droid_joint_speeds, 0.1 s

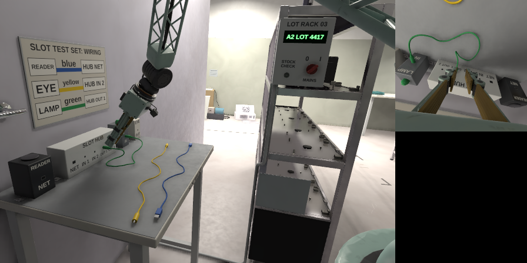R joints 47 53 96 -104 -27 57, 794 -589 104, 58 4 -82, -13 99 -5, 29. Torso joints 189. Base. Camera 234 176 418, 24 -93 -29, -96 -27 4

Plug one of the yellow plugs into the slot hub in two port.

[0.07, -0.09, 0.18, -0.40, -0.28, -0.40, 0.83, 0.000, 0.000, 0.000, 0.00]
